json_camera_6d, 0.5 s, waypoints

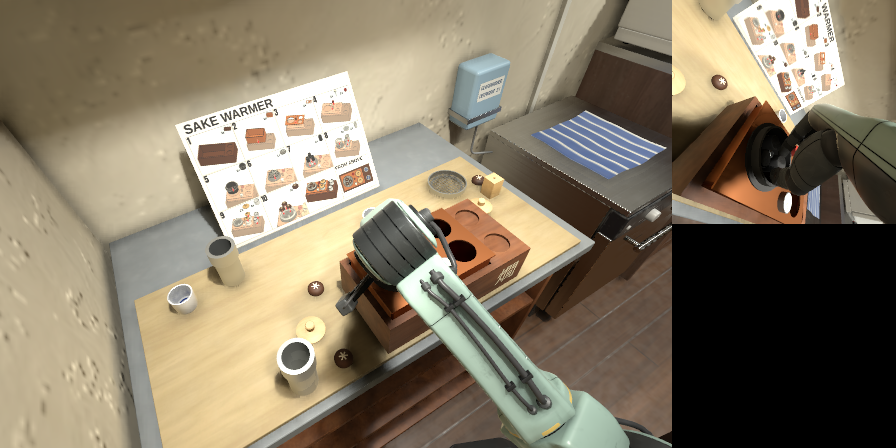R 121 58 635, 52 46 72, -37 -64 67, 11, tips 20 34 149, 21 73 150, 9 54 76, -13 52 67. Base. Camera 651, -7 -69 -72
{"arm": {"position": [0.121, 0.058, 0.635], "rotation": [-0.766, 0.621, 0.166, -0.372, -0.638, 0.675], "gripper": 0.011, "thumb": [0.020, 0.034, 0.149], "index": [0.021, 0.073, 0.150], "middle": [0.009, 0.054, 0.076], "ring": [-0.013, 0.052, 0.067]}, "base": [0.000, 0.000, 0.000]}

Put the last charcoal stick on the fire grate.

{"arm": {"position": [0.121, 0.058, 0.635], "rotation": [-0.766, 0.621, 0.165, -0.372, -0.638, 0.674], "gripper": 0.012, "thumb": [0.020, 0.033, 0.149], "index": [0.021, 0.074, 0.150], "middle": [0.009, 0.053, 0.076], "ring": [-0.013, 0.051, 0.068]}, "base": [0.000, 0.000, 0.000]}
